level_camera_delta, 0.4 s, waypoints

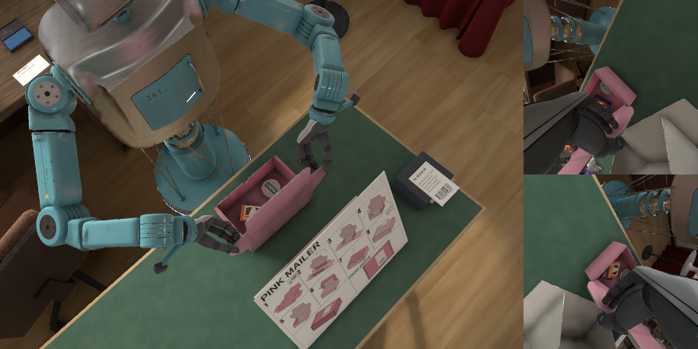R -151 959 208, 79 52 -33, -10 63 77, 17, tips 15 27 125, 21 59 126, 4 60 126. L 68 960 402, 24 53 -82, 76 -63 -19, 17, tips 15 -29 124, 21 -61 126, 4 -62 126. Base. Camera 1949, -8 92 37, 100 9 0

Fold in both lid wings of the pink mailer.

R500500500500500500492t500504500i500494499m500492500 L499501499500500500496t500499500i500507500m500502500 B500500500
